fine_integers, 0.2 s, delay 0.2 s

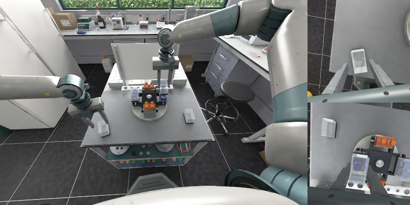R 610 -137 205, 0 -1 -100, 10 100 -1, 45. L 462 245 100, 0 0 -100, 23 -97 0, 64. Base. Camera 134 -10 600, 66 -9 -75, -14 -99 0
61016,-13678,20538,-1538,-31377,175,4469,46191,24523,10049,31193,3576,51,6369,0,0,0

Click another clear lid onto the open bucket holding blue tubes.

61003,-13816,20551,-1535,-31375,188,3469,46251,24455,9646,31194,3584,51,6370,8,10,1
